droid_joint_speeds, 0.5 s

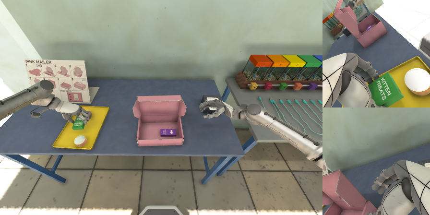R joints 20 58 -33 102 110 -28 21, 609 -227 167, -10 90 -42, 100 9 -4, 48, tips 13 19 134, 25 83 135, 7 83 135, -11 84 131. L joints 41 65 -50 70 117 -70 -87, 596 476 88, 0 1 -100, -10 100 1, 50, tips 13 -17 134, 25 -82 135, 7 -83 135, -11 -83 131. Torso joints 833. Base. Head 0 48. Camera 134 1 729, 67 0 -74, 0 -100 0

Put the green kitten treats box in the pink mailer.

[0.00, 0.00, 0.00, 0.00, 0.00, 0.00, 0.00, 0.54, 0.000, 0.000, 0.000, 0.000, 0.000, 0.000, 0.000, 0.000, 0.000, 0.000, 0.000, 0.000, -0.08, 0.32, -0.29, 1.09, -0.53, 0.97, 1.44, 0.66, 0.000, 0.000, 0.000, 0.000, 0.000, 0.000, 0.000, 0.000, 0.000, 0.000, 0.000, 0.000, -0.001, 0.000, 0.000, 0.000, 0.00, 0.00]
